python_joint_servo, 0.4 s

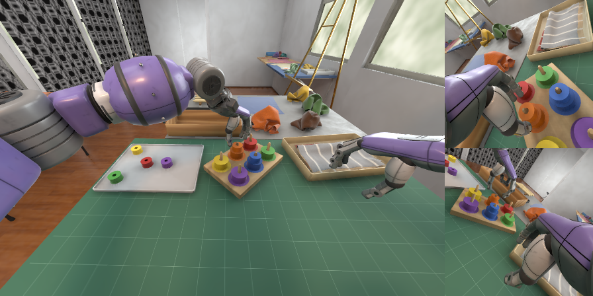R joints 113 99 -62 139 -96 53 -156, 433 -274 122, 16 7 -98, 92 36 18, 60, tips 15 9 125, 21 84 125, 4 84 125, -13 85 122. L joints 131 21 -85 82 81 -61 18, 622 -48 94, 0 0 -100, -69 72 0, 48, tips 15 -15 124, 24 -78 125, 6 -78 126, -10 -40 66. Torso joints 246. Base. Head 0 37. Camera 220 0 361, 80 0 -60, 0 -100 0
right.servo_j([1.973, 1.732, -1.085, 2.425, -1.670, 0.927, -2.715])
right.gripper.move(0.060)
right.move_thumb(0.015, 0.009, 0.125)
right.move_index(0.021, 0.084, 0.125)
right.move_middle(0.004, 0.084, 0.125)
right.move_ring(-0.013, 0.085, 0.122)
left.servo_j([2.278, 0.363, -1.479, 1.439, 1.417, -1.067, 0.314])
left.gripper.move(0.048)
left.move_thumb(0.015, -0.015, 0.124)
left.move_index(0.024, -0.078, 0.125)
left.move_middle(0.006, -0.078, 0.126)
left.move_ring(-0.010, -0.040, 0.066)
torso.move(0.246)
base.move(0.000, 0.000, 0.000)
head.move(0.000, 0.649)

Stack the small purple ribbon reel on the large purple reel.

right.servo_j([1.971, 1.732, -1.087, 2.425, -1.674, 0.924, -2.714])
right.move_thumb(0.015, 0.010, 0.125)
left.servo_j([2.301, 0.492, -1.454, 1.521, 1.475, -1.101, 0.260])
torso.move(0.247)
head.move(0.002, 0.649)
